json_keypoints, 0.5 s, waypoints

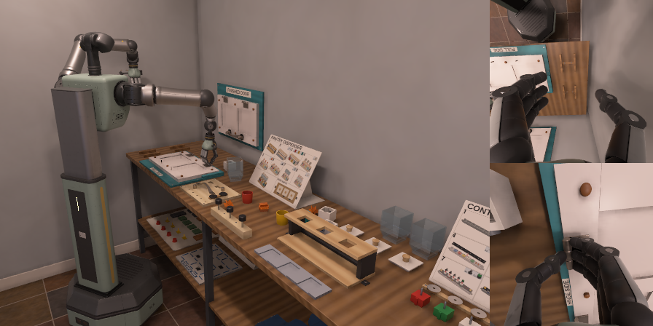R 492 -404 872, -6 5 -100, -84 54 8, 5, tips 0 -16 144, 23 6 146, 0 7 146, -23 7 146. L 577 191 1272, -1 0 -100, 63 77 -1, 76, tips 0 48 145, 23 -46 147, 0 -46 146, -23 -46 147. Base. Camera -1442 -1523 1619, 86 39 -32, 41 -91 0
{"right": {"points": [499.1, -409.5, 991.3, 502.2, -410.6, 870.7, 481.1, -396.9, 872.7], "thumb": [0.0, -16.2, 143.8], "index": [23.0, 6.2, 145.8], "middle": [0.0, 6.7, 145.8], "ring": [-23.0, 7.4, 145.8]}, "left": {"points": [578.4, 191.1, 1392.2, 607.3, 228.1, 1271.8, 546.5, 153.8, 1272.7], "thumb": [0.0, 48.0, 144.5], "index": [23.0, -45.8, 146.7], "middle": [0.0, -45.7, 146.3], "ring": [-23.0, -45.9, 146.9]}, "base": [0.0, 0.0, 0.000]}

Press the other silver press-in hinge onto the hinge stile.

{"right": {"points": [498.3, -408.3, 972.9, 499.2, -407.8, 852.5, 482.5, -397.0, 854.1], "thumb": [0.0, 11.3, 129.3], "index": [23.0, -8.9, 138.6], "middle": [0.0, -7.4, 138.7], "ring": [-23.0, -7.0, 139.2]}, "left": {"points": [578.8, 192.4, 1391.7, 607.7, 229.6, 1271.2, 546.6, 154.9, 1272.2], "thumb": [0.0, 48.1, 144.4], "index": [23.0, -46.2, 146.7], "middle": [0.0, -46.1, 146.3], "ring": [-23.0, -46.2, 146.9]}, "base": [-0.1, 0.0, 0.000]}
